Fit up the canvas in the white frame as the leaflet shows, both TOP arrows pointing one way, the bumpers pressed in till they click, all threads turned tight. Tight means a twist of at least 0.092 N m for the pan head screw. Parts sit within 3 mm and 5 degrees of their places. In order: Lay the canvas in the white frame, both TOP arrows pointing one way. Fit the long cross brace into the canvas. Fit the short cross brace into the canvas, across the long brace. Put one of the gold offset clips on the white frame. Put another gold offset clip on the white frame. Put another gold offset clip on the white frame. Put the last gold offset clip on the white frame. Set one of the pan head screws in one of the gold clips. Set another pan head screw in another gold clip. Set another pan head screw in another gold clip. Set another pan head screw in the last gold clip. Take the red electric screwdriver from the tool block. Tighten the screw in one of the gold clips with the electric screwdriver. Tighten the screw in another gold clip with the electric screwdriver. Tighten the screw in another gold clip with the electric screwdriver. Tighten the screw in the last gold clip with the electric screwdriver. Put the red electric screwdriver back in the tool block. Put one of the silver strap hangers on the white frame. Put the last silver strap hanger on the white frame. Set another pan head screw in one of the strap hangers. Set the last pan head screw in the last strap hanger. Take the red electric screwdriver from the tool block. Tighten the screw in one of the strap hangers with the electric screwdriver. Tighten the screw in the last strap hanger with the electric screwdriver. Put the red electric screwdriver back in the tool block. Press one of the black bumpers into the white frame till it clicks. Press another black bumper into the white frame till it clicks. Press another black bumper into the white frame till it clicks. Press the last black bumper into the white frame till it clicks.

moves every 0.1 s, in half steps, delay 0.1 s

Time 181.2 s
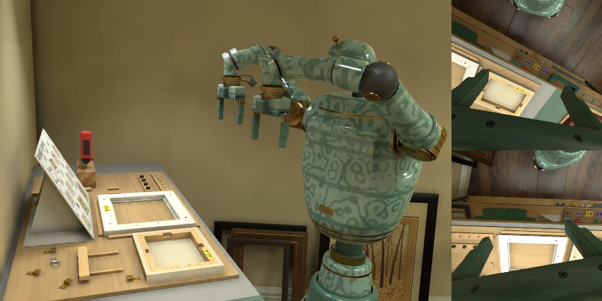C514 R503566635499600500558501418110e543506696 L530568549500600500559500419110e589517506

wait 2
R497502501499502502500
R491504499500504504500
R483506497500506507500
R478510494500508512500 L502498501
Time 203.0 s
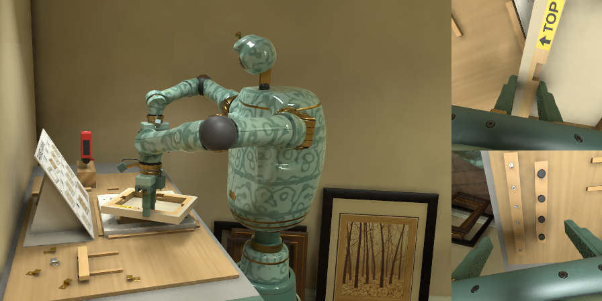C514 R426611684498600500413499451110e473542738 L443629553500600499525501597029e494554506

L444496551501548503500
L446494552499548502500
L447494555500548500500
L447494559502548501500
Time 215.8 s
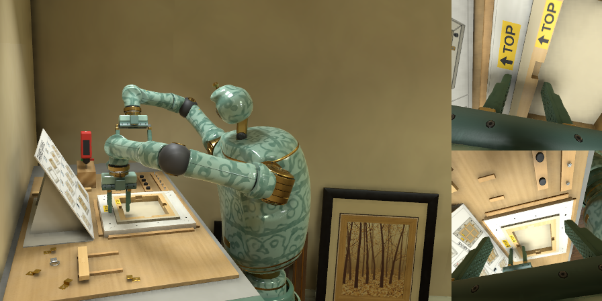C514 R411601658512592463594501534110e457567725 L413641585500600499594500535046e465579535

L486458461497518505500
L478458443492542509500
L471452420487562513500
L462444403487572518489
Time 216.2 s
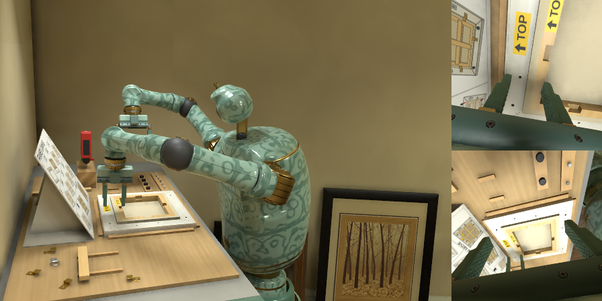C514 R411601658512592463594501534110e457567725 L410633577497600497598504521046e468574533

L460444402489570519500
L463446409492564518500
L472458430496548514500
L480468451498534511500
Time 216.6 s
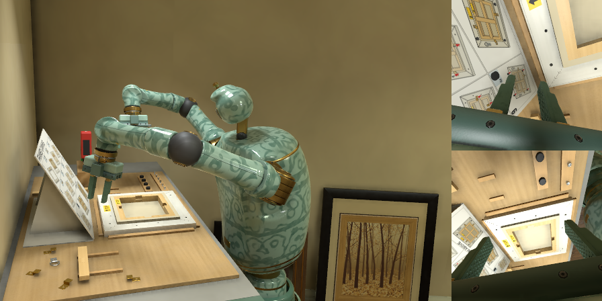C514 R411601657512592463594501534110e457567725 L402622557482598495595516471035e474569523

L490482473499518506500
L496492491498508503500
hold
hold
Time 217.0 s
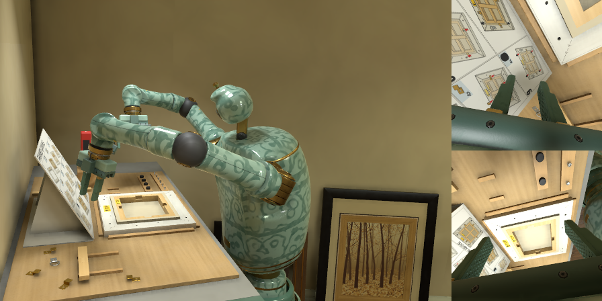C514 R411601658512592463594501534110e457567725 L399618550476597498587520455035e476568519

hold
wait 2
L501498503
hold
hold
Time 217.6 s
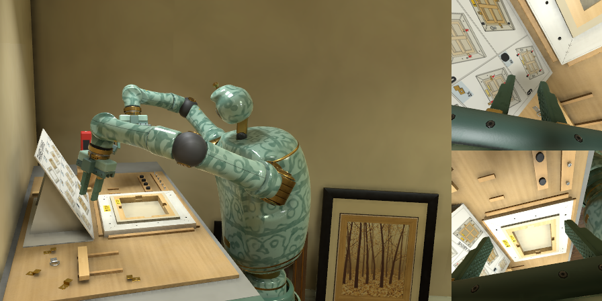C514 R411601658512592463594501534110e457567725 L399618551477597498587520456035e476568519

hold
B499500497
B497499487
B493498470
L502498504 B490497454
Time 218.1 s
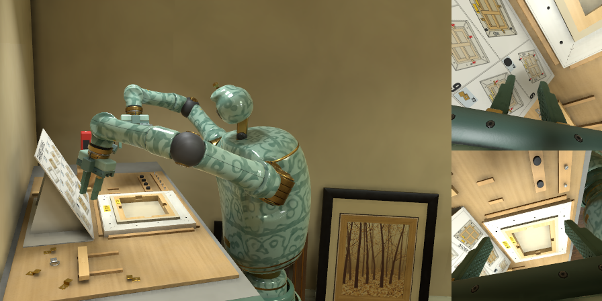C514 R412601661512592463595501532110e459567727 L398618554476597498586520454035e475568520

B487496442
B485496434
B484496433
B485496436
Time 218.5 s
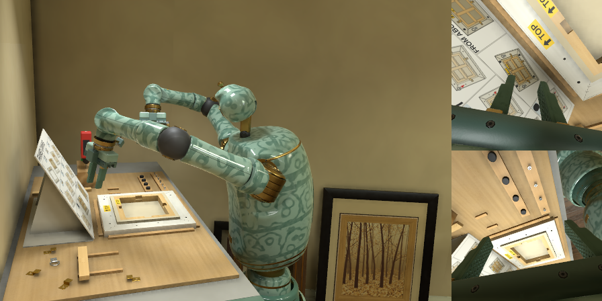C514 R427601687505592462599501515110e481567742 L394618585477597502577520439035e465568535

B488497447
B491498461
B496498479
B499499488
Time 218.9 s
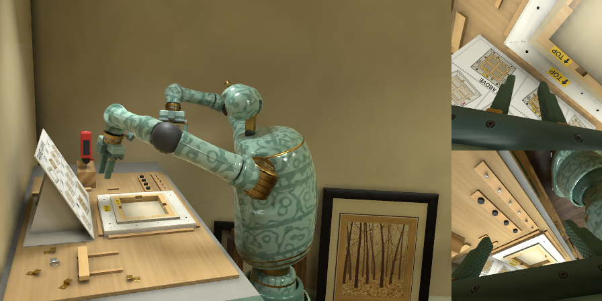C514 R441601705499592461600501501110e506567753 L394618608477597505568520429035e457568552

B501500482
B503500466
B504500450
B505501439
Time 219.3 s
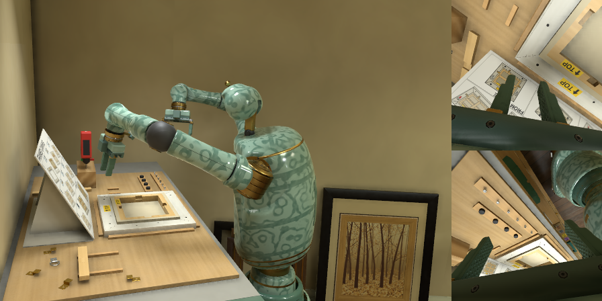C514 R447601713497592462600501494110e514567756 L393618620477597507562520424035e452568558

B505501434
B505500433
B505500439
B504500449
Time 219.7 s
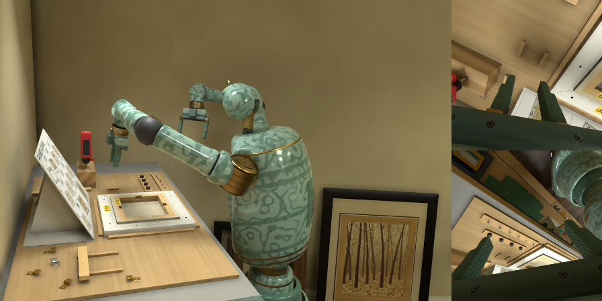C514 R463601732489592463597501475110e537567761 L393618651479597511547520414035e440568578

B503500465
B501500482
hold
hold
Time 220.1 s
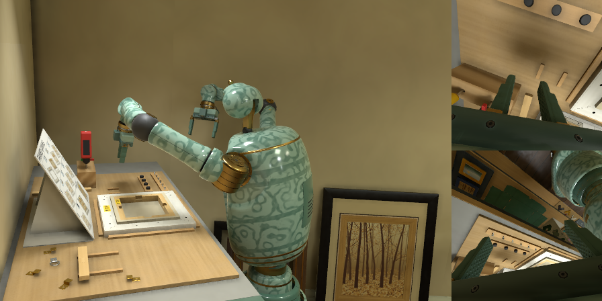C514 R472601740486592464594501466110e551567762 L395618665480597513539520410035e434568591

hold
hold
L473534468
L444568434
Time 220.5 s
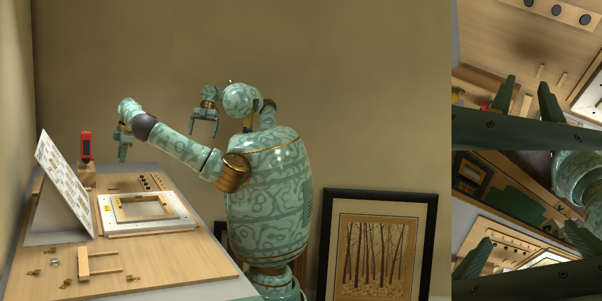C514 R472601740486592464594501467110e551567762 L394618665480597513539520410035e434568591

L419580424
L410566435
L408544455
L411524470
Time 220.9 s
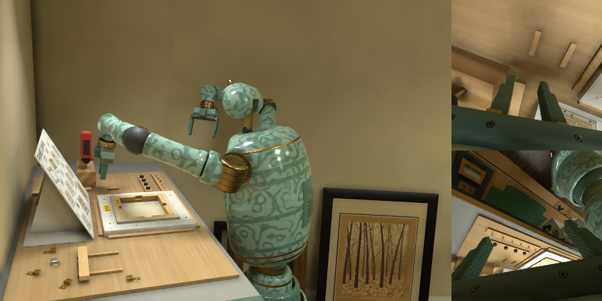C514 R472601740486592464594501467110e551567762 L377634650481597513539520410035e430577583

L427512482
L448506490
L473500495499500502500
hold
